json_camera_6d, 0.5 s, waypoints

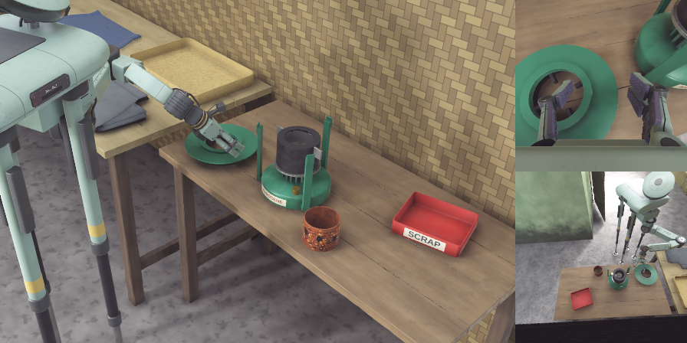R -83 -92 1985, 61 43 67, 44 52 -73, 89. Base. Camera 1901, 2 -82 -58
{"arm": {"position": [-0.083, -0.092, 1.985], "rotation": [0.662, -0.737, -0.132, 0.437, 0.524, -0.731], "gripper": 0.089}, "base": [0.000, 0.000, 0.000]}

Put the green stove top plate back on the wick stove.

{"arm": {"position": [-0.085, -0.058, 2.010], "rotation": [0.663, -0.737, -0.131, 0.437, 0.524, -0.731], "gripper": 0.062}, "base": [0.000, 0.000, 0.000]}
